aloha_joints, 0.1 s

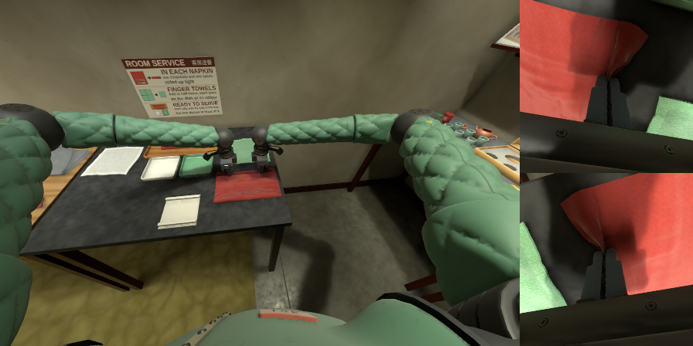R joints 82 35 -101 101 80 -75 -22, 749 -86 813, 0 0 -100, -100 1 0, 2. L joints 90 31 -112 101 85 -68 -19, 748 73 813, 1 0 -100, 100 -1 1, 2. Torso joints 675. Base. Head -7 46. Camera 140 0 1436, 69 -9 -72, -12 -99 1
[1.575, 0.541, -1.957, 1.762, 1.482, -1.191, -0.338, 0.02, 1.434, 0.617, -1.771, 1.770, 1.400, -1.315, -0.377, 0.02, 0.675, 0.000, 0.000, 0.000, -0.122, 0.800]

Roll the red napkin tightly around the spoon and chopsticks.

[1.573, 0.544, -1.958, 1.767, 1.479, -1.190, -0.335, 0.02, 1.432, 0.618, -1.773, 1.775, 1.394, -1.313, -0.377, 0.02, 0.674, 0.000, 0.000, 0.000, -0.123, 0.800]
